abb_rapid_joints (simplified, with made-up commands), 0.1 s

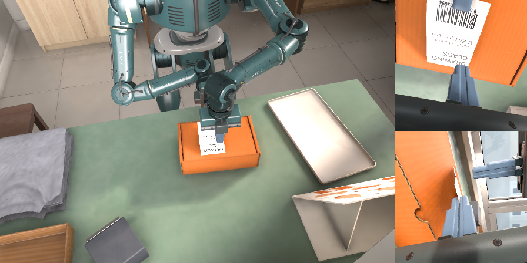R joints 32 15 -80 116 136 97 -14, 438 -16 846, 97 -10 -20, 20 -1 98, 0. L joints 88 6 -87 66 87 -92 55, 528 -6 870, 0 0 -100, 9 100 0, 0. Torso joints 307. Base. Camera 1078 -139 1617, -62 8 -78, 18 98 -5
T_ROB_R: MoveAbsJ [32.3,14.7,-79.8,116.4,135.9,97.4,-14.3], v10, fine, tool0;
T_ROB_R: g_MoveTo 0.2;
T_ROB_L: MoveAbsJ [87.9,6.1,-87.2,65.9,87.1,-91.7,54.7], v10, fine, tool0;
T_ROB_L: g_MoveTo 0.0;
Set_torso [306.6];
Set_base [0.0,0.0,0.0];

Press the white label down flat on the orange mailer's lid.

T_ROB_R: MoveAbsJ [31.2,14.9,-80.6,115.3,134.7,96.6,-12.8], v80, fine, tool0;
T_ROB_R: g_MoveTo 0.0;
T_ROB_L: MoveAbsJ [86.4,3.9,-87.8,64.6,85.9,-90.3,55.7], v150, fine, tool0;
Set_base [-0.2,-0.1,0.0];
